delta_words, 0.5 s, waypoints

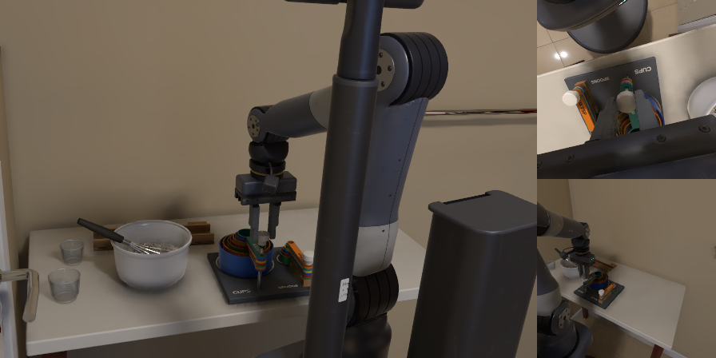R 25 508 1065, 1 100 0, -93 0 -36, 26. Base. Camera 1491, 2 35 94, 100 -7 0

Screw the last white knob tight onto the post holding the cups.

R right 1 down 10 close 26
